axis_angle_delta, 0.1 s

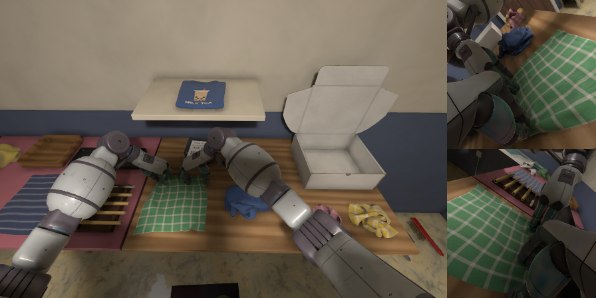R 717 120 800, 0 0 -100, 0 100 0, 52, tips 21 21 154, 30 94 155, 6 92 154. L 714 270 813, 20 1 -98, 0 100 1, 0, tips 21 -44 154, 30 -61 154, 6 -60 154. Base. Head 0 43. Camera 164 0 1504, 73 0 -68, 0 -100 0

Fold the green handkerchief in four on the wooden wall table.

right position: 0.0 0.2 -0.4; rotation: -1.00 0.00 0.00 0.5; gripper: 4.3; thumb: 0.0 0.4 0.0; index: 0.0 -0.5 0.0; middle: 0.0 -0.5 0.0
left position: 0.1 0.0 0.0; thumb: 0.2 -1.8 -0.6; index: -0.1 1.1 -0.4; middle: 0.0 0.3 -0.2
base: 0.0 0.0 0.0
head: -0.1 0.0
